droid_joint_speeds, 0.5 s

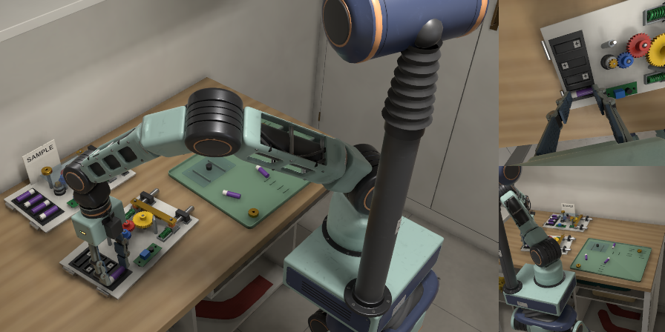R joints -63 52 -35 89 37 55 6, 441 346 43, -7 -1 -100, 13 -99 0, 49. Torso joints 366. Base. Camera -357 794 1068, 50 -58 -64, -75 -66 0

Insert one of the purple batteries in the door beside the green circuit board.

[0.00, -0.03, -0.01, 0.01, -0.02, 0.01, 0.01, 0.71, 0.000, 0.000, 0.000, 0.000]
